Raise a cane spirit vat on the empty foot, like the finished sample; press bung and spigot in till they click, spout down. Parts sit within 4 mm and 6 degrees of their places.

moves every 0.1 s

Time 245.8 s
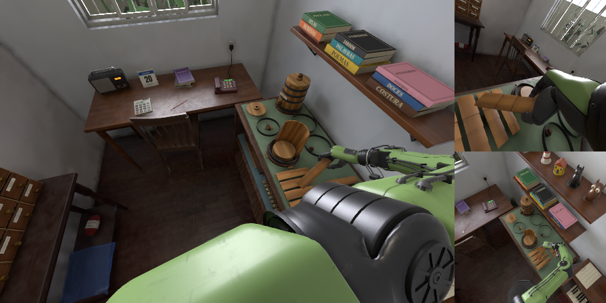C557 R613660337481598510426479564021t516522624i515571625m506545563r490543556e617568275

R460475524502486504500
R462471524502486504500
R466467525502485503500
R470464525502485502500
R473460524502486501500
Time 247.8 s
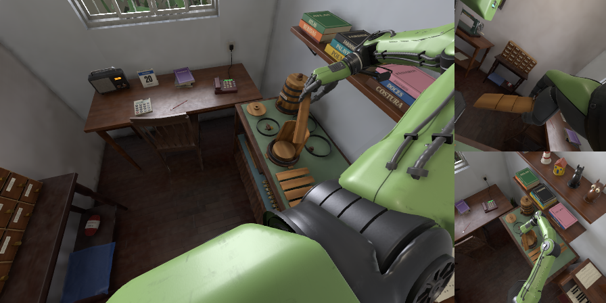C557 R574593364469595500407469481021t514522624i515571625m506545563r490543556e599530307

hold
hold
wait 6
R499499499
hold
hold
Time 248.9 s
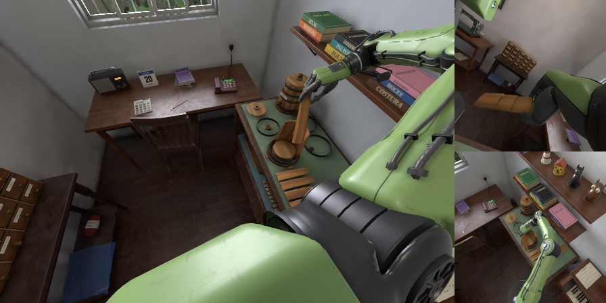C557 R573593364469595500407469482021t515522624i515571625m506545563r490543556e599530307

hold
R500501500
R500503500e499505500
R500507499e499509500
R500511499e499512500
R499515500e500515500
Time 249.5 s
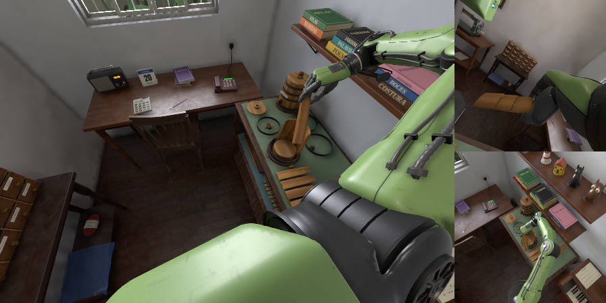C557 R574594364469595500407469482021t515522624i515571625m506545563r490543556e599529307

R499518500e500519500
R500521500e500520500
R500523500e500521500
R500523499e500522500
R500521499e500521500
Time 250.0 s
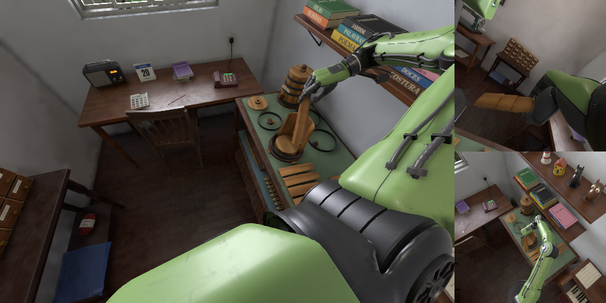C557 R574595364469595500407469482021t515522624i515571625m506545563r490543556e599529307

R499520500e500520500
R499521500e500521500
R499521500e500521500
R500521500e500521500
R500521500e500521500
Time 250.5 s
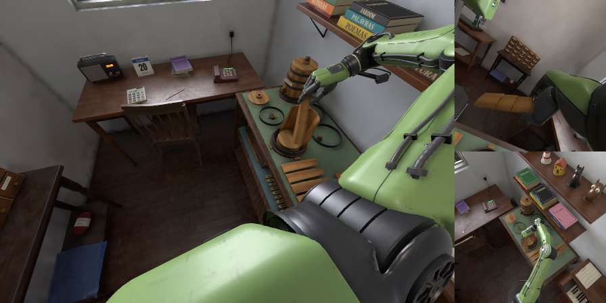C557 R573595364469595500407470482021t515522624i515571625m506545563r490543556e600529307

R500521500e500521500
R500521500e500521500
R500522500e500521500
R499520500t500517496e500521500
R499521500e500521500
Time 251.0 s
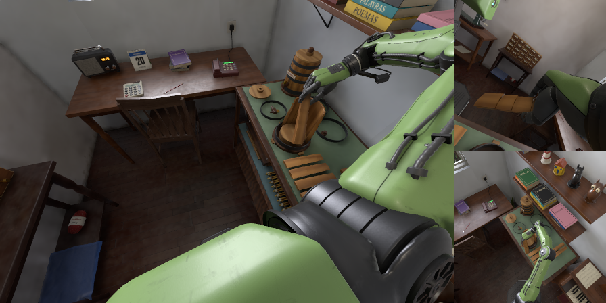C557 R573594364469595500407469482021t515522624i515571625m506545563r490543556e599529307

R500521500e500521500
R500522499e500521500
R500520500e500520500
R500522500e500521500
R500522500e500521500
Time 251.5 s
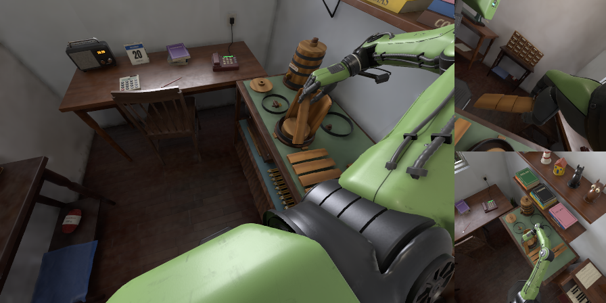C557 R574595364469595500407470482021t514523624i515571625m506545563r490543556e599529307

R499521500e500521500
R499520500t503517496e500521500
R500521500e500521500
R500522500e500521500
R500522500e500521500
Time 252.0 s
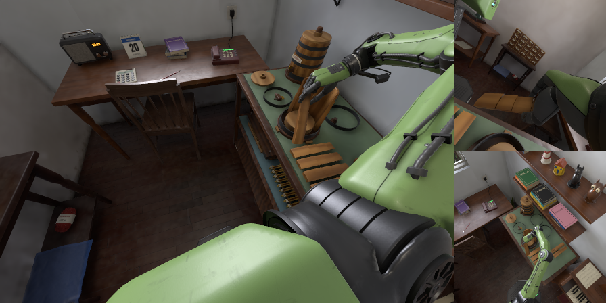C557 R573594364469595500407470482021t515522624i515571625m506545563r490543556e599529307

R500521500e500521500
R500521500e500521500
R500519500e500521500
R500516500e499519500
R499512500e499515500
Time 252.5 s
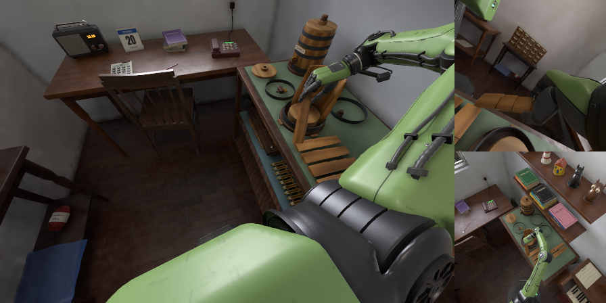C557 R574593364469595500407469482021t515522624i515571625m506545563r490543556e599529307

R499507499e500510500
R500503499e500505500
R500501499500500500500
hold
hold
R500499500
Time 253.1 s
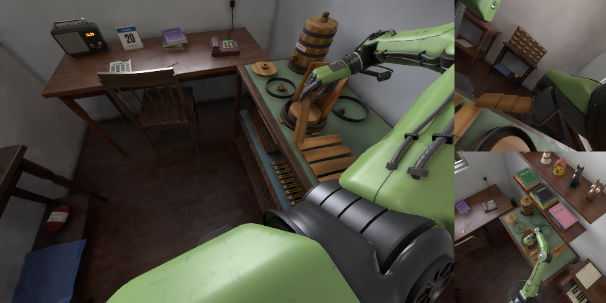C557 R573593364469595500407469481021t515522624i515571625m506545563r490543556e599530307

R499493499501497500500
R499486499502494501500
R501478499504491502500
R504472498506489503500e496492501
R510470496508489504500e499490499
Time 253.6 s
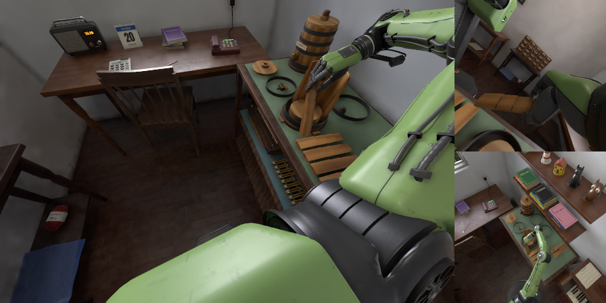C557 R575581363465594503412468465021t515522624i515571625m506545563r490543556e598527307

R517471494510489506500
R528479492511492508500
R537488493512496508500
R543501496511503506500
R545511499509510503500
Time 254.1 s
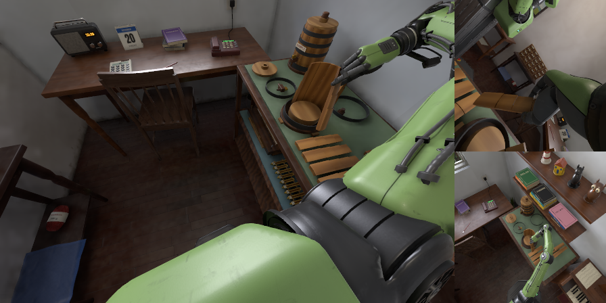C557 R593575361454586521417467454021t515522624i515571625m506545563r490543556e602530304

R545517498508513501500
R543519497507513499500
R534514498509508498500
R522506501513502497500
R509498503514496497500
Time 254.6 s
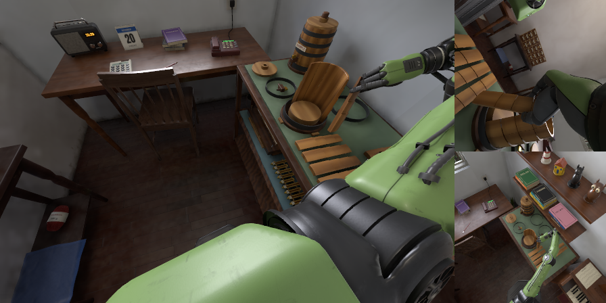C557 R611581362459580544411477460021t515522624i515571625m506545563r490543556e607540300

R499494503514491498500
R493493502513489500500
R491494500511488501500
R491495500510489501500
R491496500510490501500
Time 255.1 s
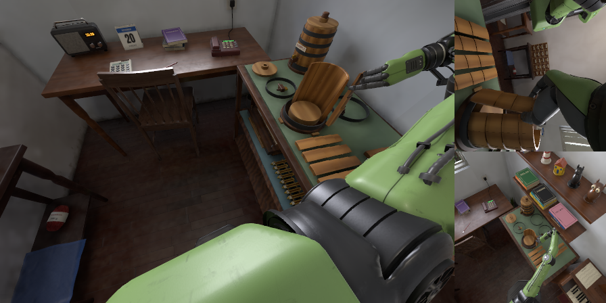C557 R607578363450569552422488439021t516522624i515571625m506545563r490543556e606539301

R493498500509492502500
R496501499508494502500
R498502499506497502500
R498502500505498502500t500517496
R498502501
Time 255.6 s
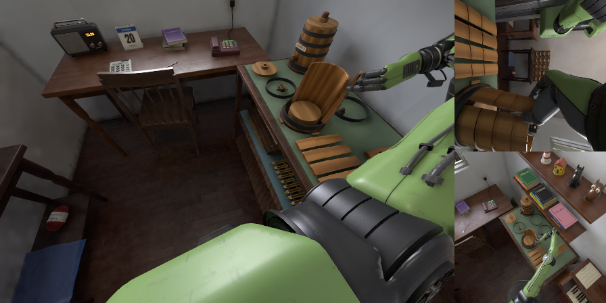C557 R605578363443561555427494431021t516522624i515571625m506545563r490543556e607540300

R498502501502500501500
R499501500
R500500499500500500500
hold
hold
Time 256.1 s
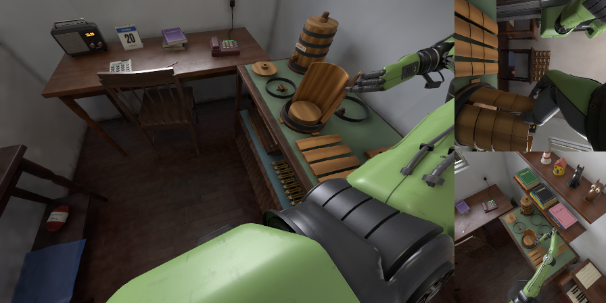C557 R605579363442560556428494431021t515523624i515571625m506545563r490543556e607540299

hold
hold
hold
hold
hold
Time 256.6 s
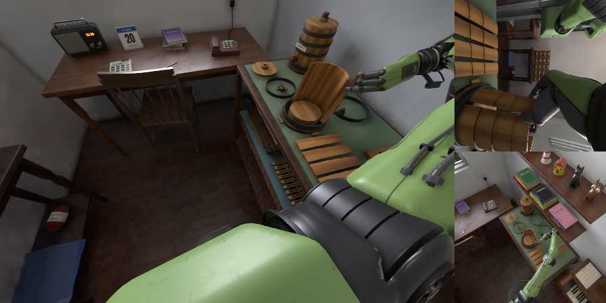C557 R605579363442560556427494431021t515523624i515571625m506545563r490543556e607540299

hold
hold
hold
hold
R499500500501500500500
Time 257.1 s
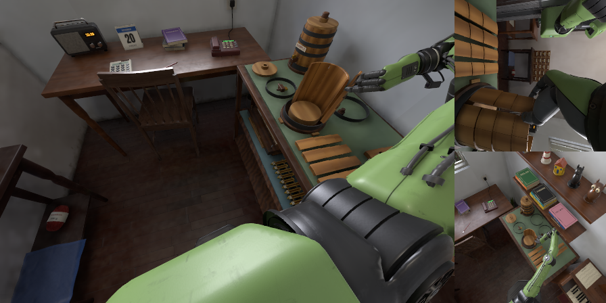C557 R605579363442560556428494431021t515523624i515571625m506545563r490543556e607540299

R499500500502500501500
R500500500502500501500
R500500500
R499500500502500501500
hold
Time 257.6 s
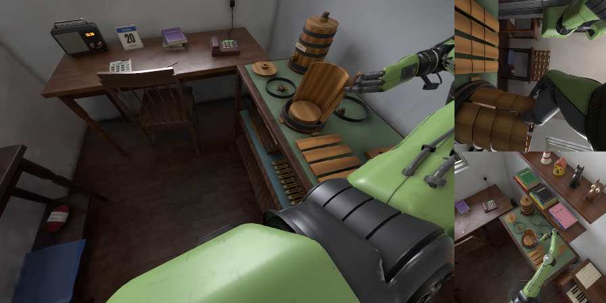C557 R605579364441557558428495431021t515523624i515571625m506545563r490543556e608541299

R500500500502500501500
hold
R499503500
R499505500
R500506499501500500500
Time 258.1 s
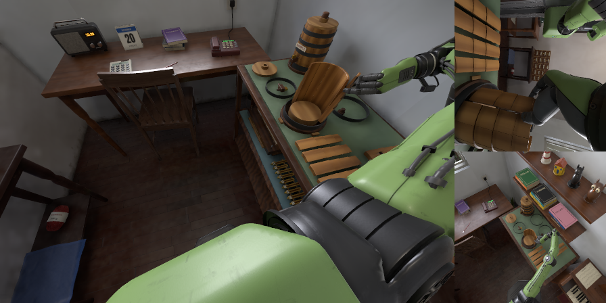C557 R605581364441555559428496431021t515523624i515571625m506545563r490543556e608541298

R500505499
R500505500501500499500
R500505500
R500505499501499499500
R499505499
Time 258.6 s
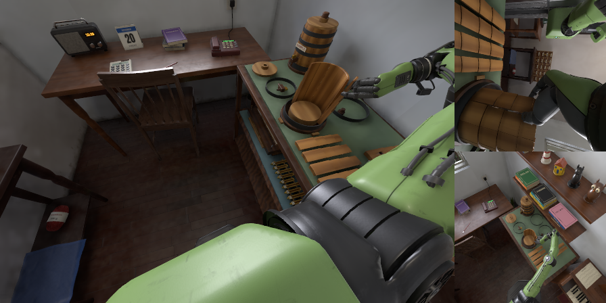C557 R605584363441555559428498430021t515523624i515571625m506545563r490543556e608543298

R499505500
R499506500
R500504500
R500501500501500500500
hold
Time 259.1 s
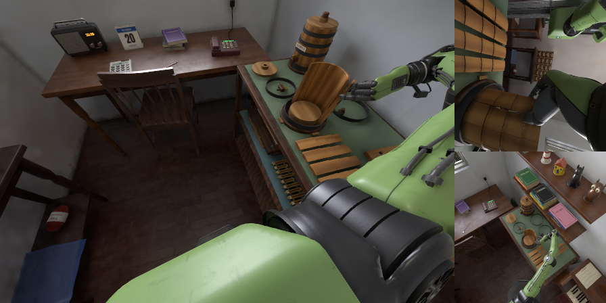C557 R605586364441554560428499430021t515523624i515571625m506545563r490543556e609543298

R499499500500500500500
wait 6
R500500500t500509498i501491498
Rt501500500i500499500
Rt500498500i500502500
Rt500497500i500503500
Rt499497500i500504500
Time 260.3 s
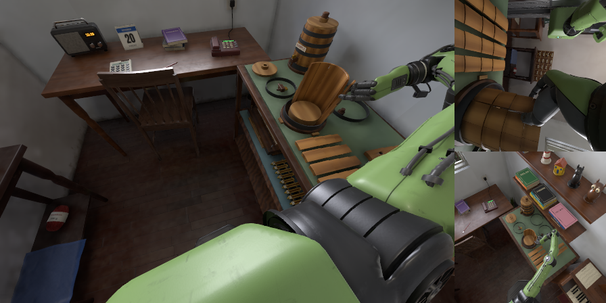C557 R605586364441555560428499430024t515520624i515574625m506545563r490543556e609543298

Rt500493500i500507500m500499503r500499502
Ri500505500m500499507r500499505
Rm500498507r500499505
Ri500501500m500499507r500499505
Rm500500505r500499505
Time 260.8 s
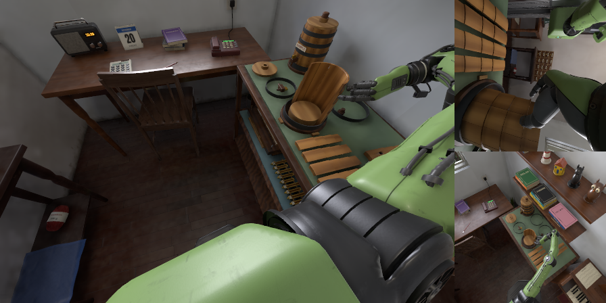C557 R605586364441555560428499430033t515514624i515580625m506543570r490542561e609543298

Rr500499504
Rm500501502r500499503
hold
hold
R503497496500500501500
R507494490499499502500
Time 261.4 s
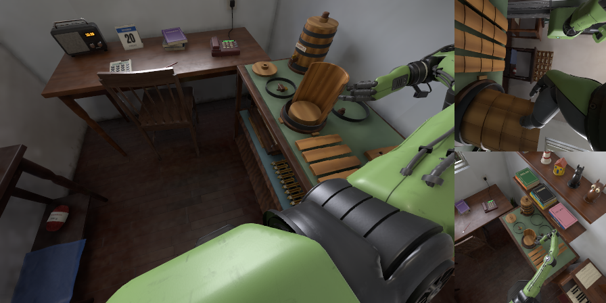C557 R605585363441554559428498430034t515513624i515580625m506544574r490540566e609543298

R513497490499502502500
R519505496499509501500
R524514501499514499500
R527519503499517498500
R529521503498518498500
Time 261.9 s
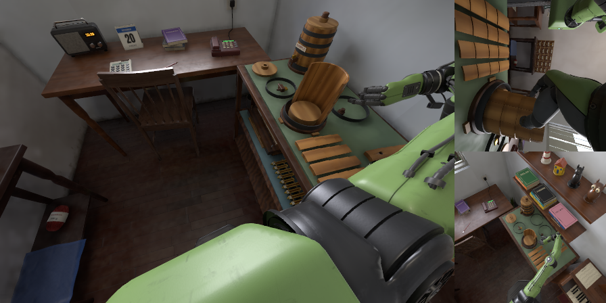C557 R617590362452555568417496445034t515513624i515580625m506544574r490540566e611549295

R530521501498519499500
R531521499498519499500
R532522498499518498500
R533523496498518497500
R533523494497518498500
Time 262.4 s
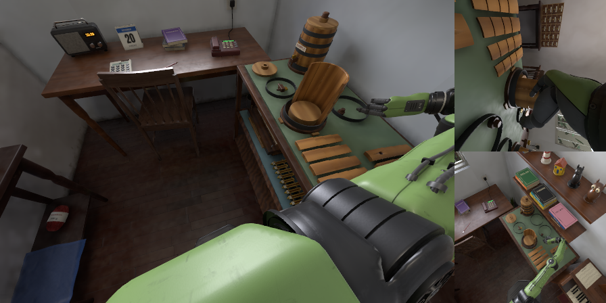C557 R635602361480559578403498477034t515513624i515580625m506544574r490540566e613557290

R532523492497519498500
R531523490496518499500
R529522489495517499500
R525520489495516500500
R519517491496513500500
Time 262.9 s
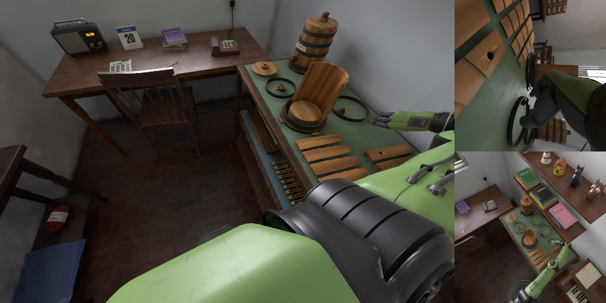C557 R652615355506565575401498510034t515513624i515580625m506544574r490540566e614564285

R513513493496509500500
R507508496497506501500
R503503498
hold
hold
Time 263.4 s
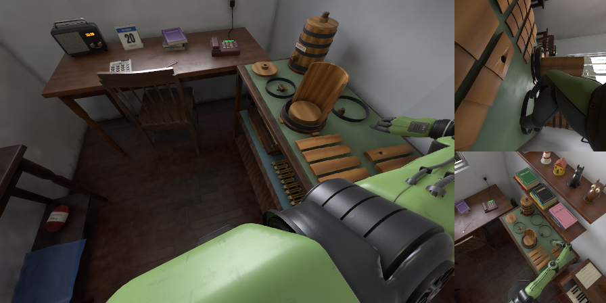C557 R656619353513568572402498520034t515513624i515580625m506544574r490540566e615566284

hold
hold
hold
R499499501
hold
R500499501
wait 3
R500496500e500496500
R500490500e500490500
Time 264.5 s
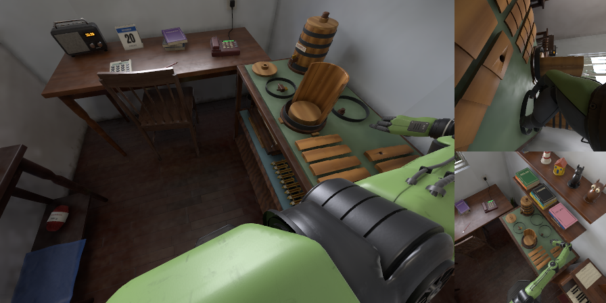C557 R656618353513568572402498520034t515513624i515580625m506544574r490540566e614565284

R500484500e500484500
R499479500e500480501
R499475500e500478501
R500476500e500477501
R500477499e500479500
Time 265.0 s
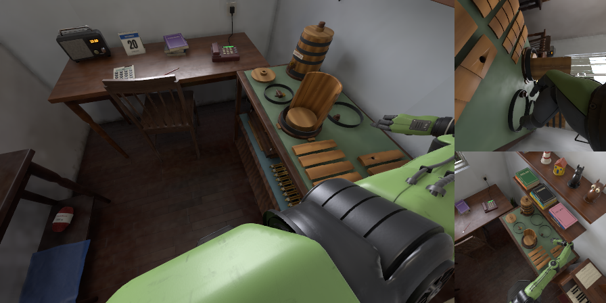C557 R656617354513568572402498519034t515513624i515580625m506544574r490540566e614565284

R499479499e500479500
R499478500e500478500
R499477500e500478500
R500478500e500479500
R500479499e500479500
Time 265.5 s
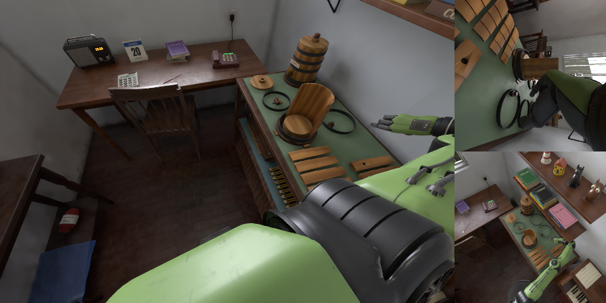C557 R656617354513568572402498519034t515513624i515580625m506544574r490540566e614565284

R499479499e500479500
R499479500e500478500
R499480500e500479500
R500484500e500481499
R500490500e500487499
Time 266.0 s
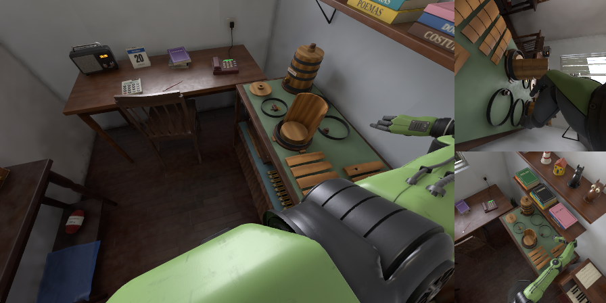C557 R656618353513568572402498520034t515513624i515580625m506544574r490540566e615565284

R500496500e500494499
R500499500500500500500e500499500
hold
hold
R503502498499502500500
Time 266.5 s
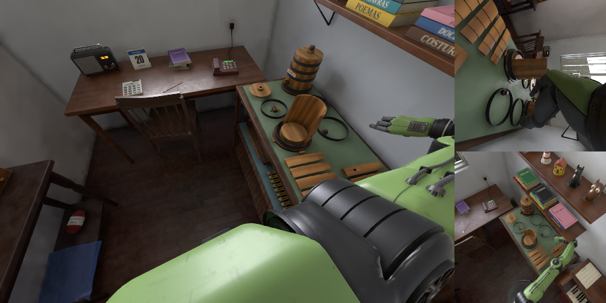C557 R656619353513568572402498520034t515513624i515580625m506544574r490540566e615565284

R506506495497505501500
R509511492496509502500
R512514491495511503500
R512517490493513504500
R512518489492514505500
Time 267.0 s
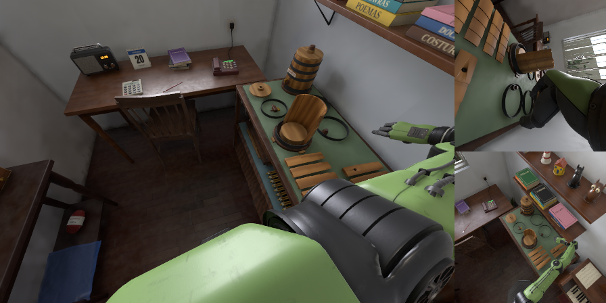C557 R662626348522576561408496539034t515513624i515580625m506544574r490540566e615568282

R511517489493514505500
R509518488493515505500
R509517488493515506500
R509516488493514506500
R509517487493514506500
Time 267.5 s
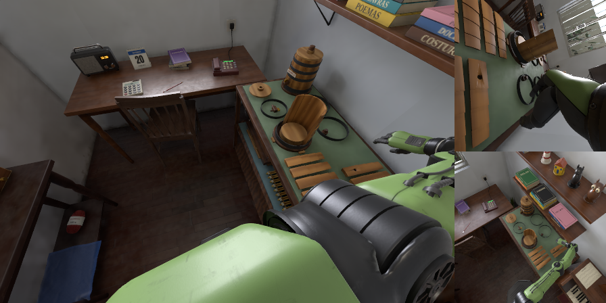C557 R668636341527586543423493563034t515513624i515580625m506544574r490540566e615570278

R508516487493515506500
R508516486493515505500
R508515485494515505500
R508515484494515505500
R508515484494515505500
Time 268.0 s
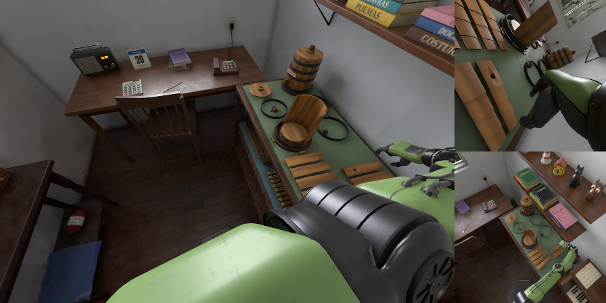C557 R672646332527593524445495583034t515513624i515580625m506544574r490540566e616572274

R508515483495515504500
R508515483495515504500
R508513483495514504500
R507511485496513503500
R505508488497510502500
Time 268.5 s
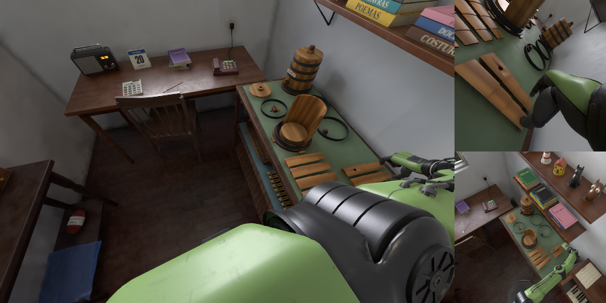C557 R676653322524597508469499595034t515513624i515580625m506544574r490540566e617574270

R504506491498507501500
R502503495499504500500
hold
R500499500
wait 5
R499505499500501499500t500502500i500498500
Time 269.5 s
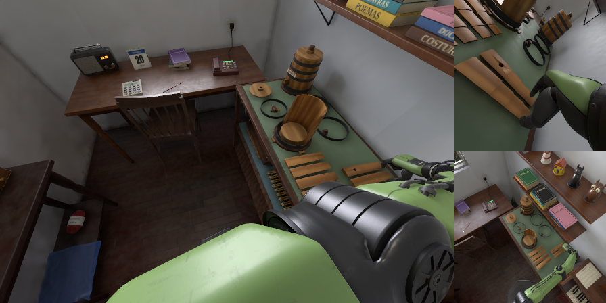C557 R677654321524597506474501596034t515513624i515580625m506544574r490540566e617574269

R499510498501502498500t500508500i501493500m500500499r500500499
R499514498501501497500t500502500i500498500m500500501r500500501
R499515499501500495500t500508499i501492499m500500499r500500499
R499514500501500495500t499500500i499500500m500500501r500500501
R499511500501500496500
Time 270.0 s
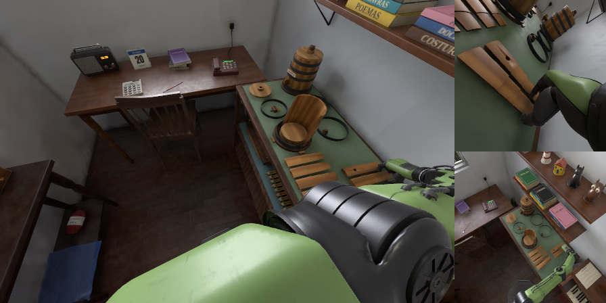C557 R677661320531595507475501597023t515520624i516573625m506544574r490540566e616577267

R499508500501500497500t500498501
R499506500501500498500i500502500
R500503500
hold
hold
Rt500505499i500497500
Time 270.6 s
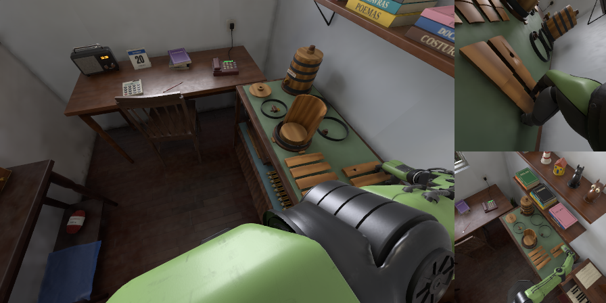C557 R677664320534594508475501597027t515518625i515575625m506544574r490540566e616579267

R500501500500500500500t500506500i500496500
hold
Rt501500500i501500500
Rt501503499i501496499m500500499r500500498
Rm500500497r500500497
Rt500504500i500495500
Rt500504500m500500497r500500497
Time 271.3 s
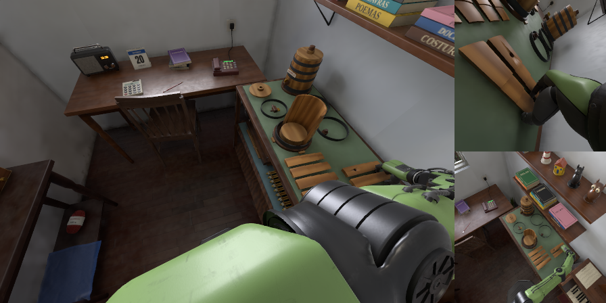C557 R677664320534594508475501597023t515521624i515574625m506544572r490540564e616579267

Rm500500497
Rt501505499i501495499m500500497r500501498
hold
hold
R500497499e500496499
R500491499e500489499
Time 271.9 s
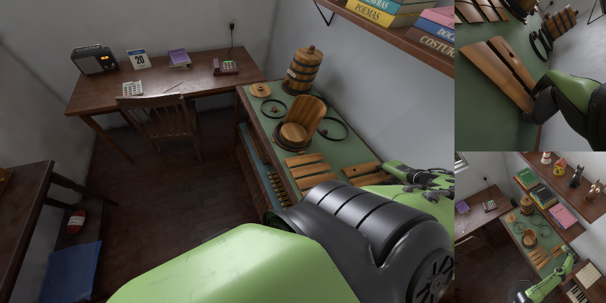C557 R677664320534594508475501597022t515522624i515574625m506544568r490541561e616580266

R499483500e500483500
R499476500e500478501
R499471500e501475501
R499473499e501476501
R499476499e500477500
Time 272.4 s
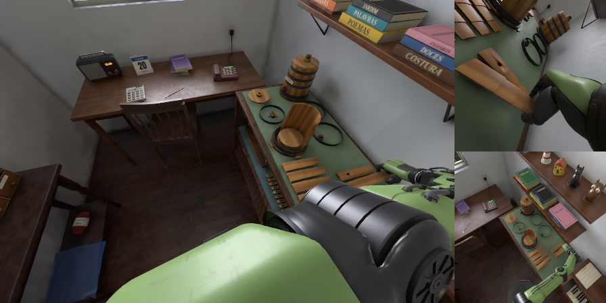C557 R677663320533594508475501597022t515522624i515574625m506544568r490541561e616580267

R499477499e500478500
R498476499e500478500
R498477499e500478500
R498478500e500478500
R498478500e500478500
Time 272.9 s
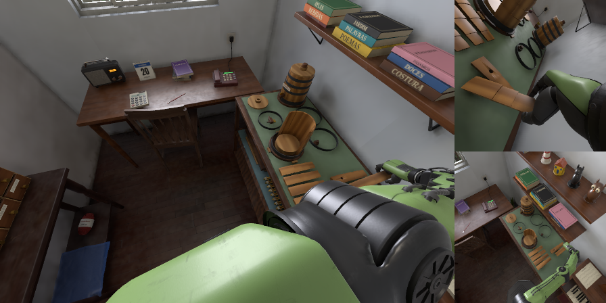C557 R677663320533594508475501597022t515522624i515573625m506544568r490541561e616580267

R499479499e500479500
R499484499e499483499
R499492499
hold
hold
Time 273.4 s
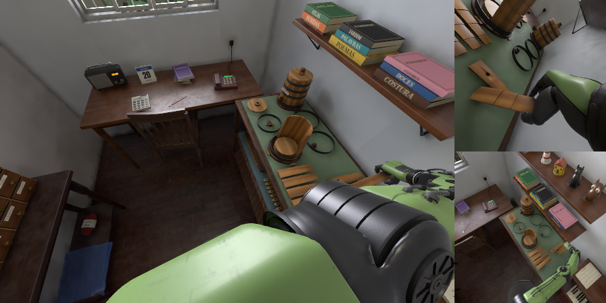C557 R677664320533594508475501597022t515522624i515573625m506544568r490541561e616579266

hold
hold
hold
Rt500509498i500492499r500500499
R498498501500499500500t500515497i501486498m500500498r500500498
R497495502499498501500t501518496i502483497m500500497r500500497
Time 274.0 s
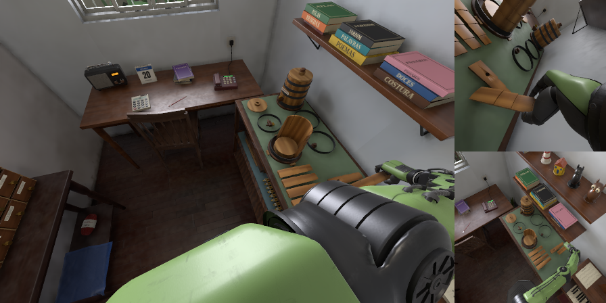C557 R677664320533594508475501597020t515523624i515573625m506544568r490541561e616579267

R497490503499497502500
R498486503498496502500i502483496m500500497r500501497
R499483505498496501500
R499483505498496501500m500501498
R500488504499497501500
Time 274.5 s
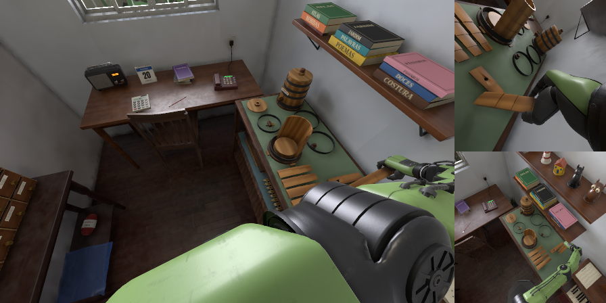C557 R676658322530595507468503595020t515524624i514572625m507544564r490542557e617574269

R500493502499498501500m500501499r500501499
R500496501
hold
hold
hold
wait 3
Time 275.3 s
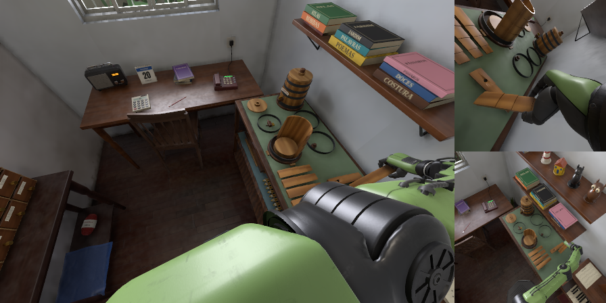C557 R676656323529595507466504594020t515524624i514572625m506545563r490543556e617573270

R495500505501496500500
R489500511502493500500
R482500518503489500500
R475500522503486501500
R467500524504484503500
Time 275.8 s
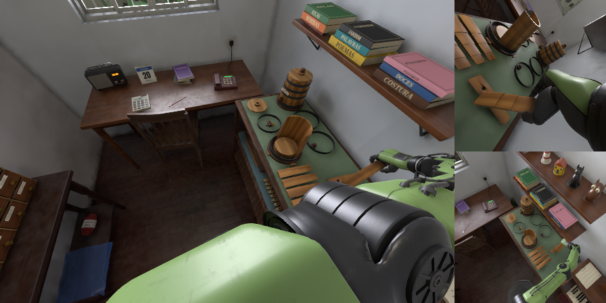C557 R668656331527595515452500588020t515524624i514572625m506545563r490543556e617573272

R462499523505484505500
R458499520506484507500
R455500516506484508500
R455500512506483507500
R456498511506483506500
